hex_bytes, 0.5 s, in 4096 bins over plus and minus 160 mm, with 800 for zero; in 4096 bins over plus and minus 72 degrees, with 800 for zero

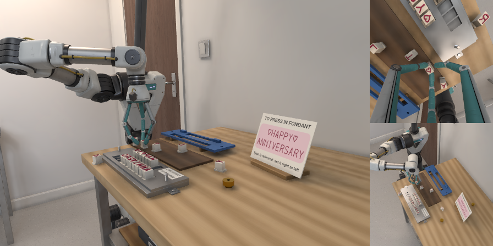R -166 231 901, 0 100 1, -85 0 52, 22, tips 0 -18 199, 14 8 198, -16 11 199. Camera 268, -1 19 98, 100 4 0

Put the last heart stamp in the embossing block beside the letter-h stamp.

9B75D45D97B18015B8FBA8007EF80A81881B8147D97EE80B
